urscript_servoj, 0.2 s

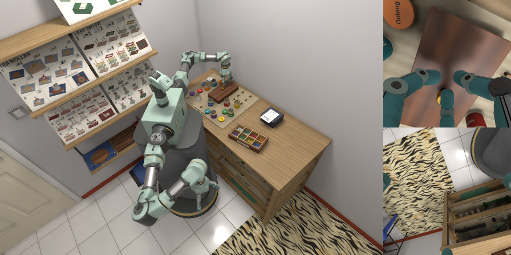R joints 92 85 -68 131 -126 137 87, 298 -398 260, 0 0 -100, 0 100 0, 142, tips 0 -82 147, 71 41 147, -71 41 147. L joints 109 99 -116 88 -122 99 -25, 287 655 98, 1 -1 -100, 96 27 0, 19, tips 0 17 147, 16 -9 147, -15 -9 146. Torso joints 350. Base. Camera 486 -814 1306, -24 60 -76, 97 21 -14
servoj([1.6022, 1.4790, -1.1955, 2.2873, -2.1920, 2.3849, 1.5225]) # right
rq_move(0) # right
set_thumb([0.000, -0.082, 0.147]) # right
set_index([0.071, 0.041, 0.147]) # right
set_middle([-0.071, 0.041, 0.147]) # right
servoj([1.9111, 1.7267, -2.0275, 1.5411, -2.1362, 1.7325, -0.4290]) # left
rq_move(221) # left
set_thumb([0.000, 0.017, 0.147]) # left
set_index([0.016, -0.009, 0.147]) # left
set_middle([-0.015, -0.009, 0.146]) # left
set_torso([0.350])
set_base([0.000, 0.000, 0.0000])

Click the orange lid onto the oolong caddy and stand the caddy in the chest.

servoj([1.8896, 1.7436, -1.9956, 1.3100, -2.1226, 1.7412, -0.5770]) # left
rq_move(220) # left
set_base([0.000, 0.000, 0.0002])
